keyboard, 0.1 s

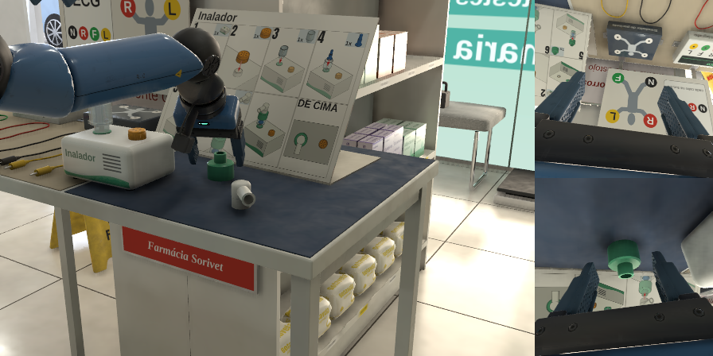R -84 301 1011, 8 82 56, -99 0 15, 69. L -398 54 1208, 35 82 45, -79 0 61, 94. Camera 349, 0 32 95, 100 0 0

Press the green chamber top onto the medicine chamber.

R> d1 f6 w5 x9
